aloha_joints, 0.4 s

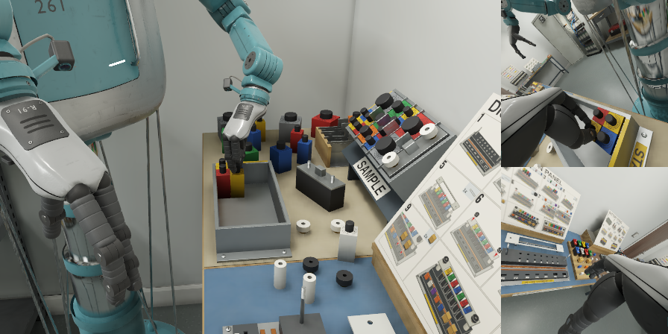R joints 31 26 -17 109 23 -93 23, 507 -253 272, 0 0 -100, 100 0 0, 96, tips 15 -12 123, 21 106 124, 4 106 125. L joints -13 55 -24 116 71 -49 -50, 249 231 80, -2 -3 -100, -31 95 -2, 3, tips 16 -33 124, 17 -57 125, 6 -45 63. Torso joints 503. Base. Camera 814 -390 512, -57 68 -46, 77 64 -1
[-0.224, 0.959, -0.412, 2.031, 1.237, -0.848, -0.880, 0.04, 0.016, -0.033, 0.124, 0.017, -0.057, 0.125, 0.006, -0.045, 0.063, 0.538, 0.460, -0.290, 1.906, 0.395, -1.626, 0.399, 1.00, 0.015, -0.012, 0.123, 0.021, 0.106, 0.124, 0.004, 0.106, 0.125, 0.503, 0.000, 0.000, 0.000]

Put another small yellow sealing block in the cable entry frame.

[-0.224, 0.959, -0.412, 2.031, 1.237, -0.848, -0.879, 0.03, 0.016, -0.032, 0.124, 0.017, -0.058, 0.125, 0.006, -0.045, 0.064, 0.538, 0.460, -0.291, 1.906, 0.395, -1.626, 0.399, 1.00, 0.015, -0.012, 0.123, 0.021, 0.106, 0.124, 0.004, 0.106, 0.125, 0.503, 0.000, 0.000, 0.000]
